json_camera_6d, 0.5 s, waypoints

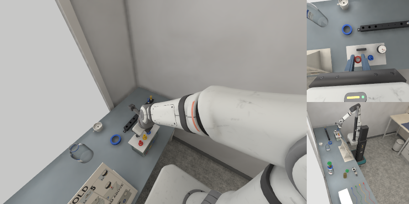R -79 152 567, -31 49 81, 53 -61 58, 20. Base. Head 33 46. Camera 755, 0 -69 -72
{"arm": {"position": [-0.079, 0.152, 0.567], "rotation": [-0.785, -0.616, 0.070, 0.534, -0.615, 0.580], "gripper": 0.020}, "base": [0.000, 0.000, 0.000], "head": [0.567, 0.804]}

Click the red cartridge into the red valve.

{"arm": {"position": [-0.079, 0.183, 0.557], "rotation": [-0.786, -0.614, 0.071, 0.532, -0.613, 0.584], "gripper": 0.000}, "base": [0.000, 0.000, 0.000], "head": [0.567, 0.804]}
